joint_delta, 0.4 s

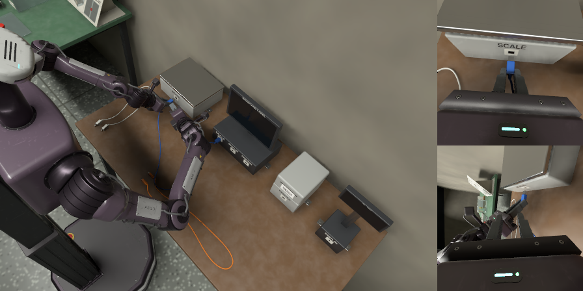R joints 32 23 -45 77 -41 4 -82, 567 69 940, 30 88 -36, 21 -43 -88, 30. L joints 52 44 -88 91 -11 -46 -83, 605 176 851, 71 0 -71, 0 -100 0, 15. Torso joints 805. Base. Camera 37 -641 2069, 41 34 -85, 73 -68 8

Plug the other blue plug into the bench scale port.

R501499500498500501500500 L507482509463490519499485 B500500500
